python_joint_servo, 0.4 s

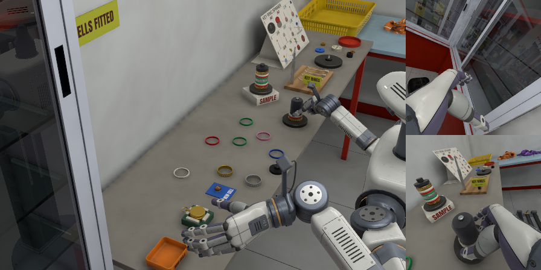R joints 5 40 24 95 6 -64 94, 544 -658 67, 74 -5 -67, -6 -100 2, 48, tips 16 4 125, 15 90 126, 6 43 74, -10 40 66, -21 39 60. L joints 76 119 -38 142 -122 76 -34, 379 483 432, 95 -1 -32, -1 -100 0, 96, tips 15 12 123, 21 -106 124, 4 -106 125, -13 -107 122, -28 -104 102. Torso joints 668. Base. Camera 7 1139 1127, 41 -73 -54, -87 -49 -1
right.servo_j([0.091, 0.697, 0.418, 1.667, 0.100, -1.123, 1.647])
right.gripper.move(0.048)
right.move_thumb(0.016, 0.004, 0.125)
right.move_index(0.015, 0.090, 0.126)
right.move_middle(0.006, 0.043, 0.074)
right.move_ring(-0.010, 0.040, 0.066)
right.move_little(-0.021, 0.039, 0.060)
left.servo_j([1.323, 2.082, -0.657, 2.480, -2.136, 1.321, -0.592])
left.gripper.move(0.096)
left.move_thumb(0.015, 0.012, 0.123)
left.move_index(0.021, -0.106, 0.124)
left.move_middle(0.004, -0.106, 0.125)
left.move_ring(-0.013, -0.107, 0.122)
left.move_little(-0.028, -0.104, 0.102)
torso.move(0.668)
base.move(0.000, 0.000, 0.000)

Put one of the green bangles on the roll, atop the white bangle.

right.servo_j([0.149, 0.779, 0.428, 1.780, 0.201, -1.300, 1.613])
left.servo_j([1.321, 2.079, -0.659, 2.480, -2.140, 1.321, -0.589])
